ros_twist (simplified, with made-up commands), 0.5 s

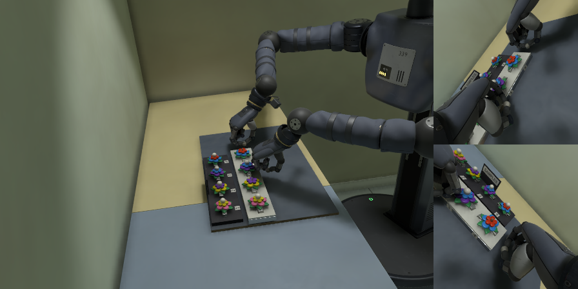R 575 -198 31, 0 0 -100, 100 -5 0, 2, tips 18 33 106, 19 58 108, 6 43 68, -10 40 60, -21 40 55. L 594 -2 32, 0 0 -100, -66 75 0, 3, tips 18 -33 106, 19 -58 108, 6 -44 67, -10 -41 60, -21 -40 55. Camera 1059 810 667, -31 -82 -49, -91 40 -9

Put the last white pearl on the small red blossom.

right_twist: {linear: {x: 0.062, y: 0.104, z: 0.063}, angular: {x: 0.00, y: 0.00, z: 0.00}}
right_gripper: {position: 0.000}
right_thumb: {thumb_x: 0.000, thumb_y: 0.000, thumb_z: 0.000}
right_index: {index_x: 0.000, index_y: 0.000, index_z: 0.000}
right_middle: {middle_x: 0.000, middle_y: 0.000, middle_z: 0.000}
right_ring: {ring_x: 0.000, ring_y: 0.000, ring_z: 0.000}
right_little: {little_x: 0.000, little_y: 0.000, little_z: 0.000}
left_twist: {linear: {x: 0.129, y: 0.063, z: 0.058}, angular: {x: 0.00, y: 0.00, z: 0.00}}
left_gripper: {position: 0.000}
left_thumb: {thumb_x: 0.000, thumb_y: 0.000, thumb_z: 0.000}
left_index: {index_x: 0.000, index_y: 0.000, index_z: 0.000}
left_middle: {middle_x: 0.000, middle_y: 0.000, middle_z: 0.000}
left_ring: {ring_x: 0.000, ring_y: 0.000, ring_z: 0.000}
left_little: {little_x: 0.000, little_y: 0.000, little_z: 0.000}
